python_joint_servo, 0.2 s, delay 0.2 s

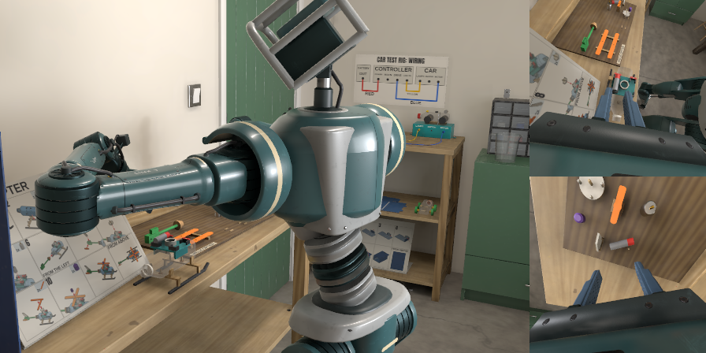R joints 74 36 -61 50 -113 96 -124, 604 -366 935, 1 -1 -100, 73 69 0, 59. L joints 94 86 -90 130 -62 56 -38, 360 205 1052, 19 -67 -72, -96 -27 0, 21. Torso joints 408. Base. Camera -645 951 1423, 64 -73 -24, -75 -66 2
right.servo_j([1.289, 0.623, -1.062, 0.867, -1.973, 1.669, -2.163])
right.gripper.move(0.059)
left.servo_j([1.635, 1.507, -1.570, 2.265, -1.077, 0.969, -0.667])
left.gripper.move(0.021)
torso.move(0.408)
base.move(0.000, 0.000, 0.000)

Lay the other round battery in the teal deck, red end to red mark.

right.servo_j([1.242, 0.613, -1.071, 0.932, -1.977, 1.640, -2.103])
